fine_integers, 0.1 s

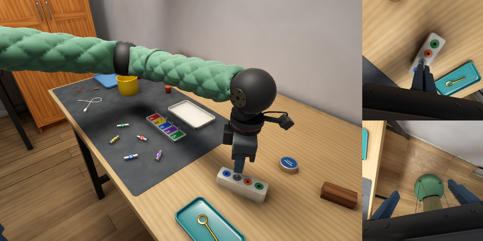R 543 -7 268, 0 0 -100, 0 -100 0, 110. L 777 413 78, 0 0 -100, 7 -100 0, 3. Camera 761 -9 504, -24 78 -58, 96 28 -2
54313,-671,26756,31395,-16,-31,11000,77725,41268,7766,-31370,-1101,51,277

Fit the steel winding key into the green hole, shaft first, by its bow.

54314,-676,26754,31395,-5,-42,11000,77737,41311,9774,-31362,-1101,47,44
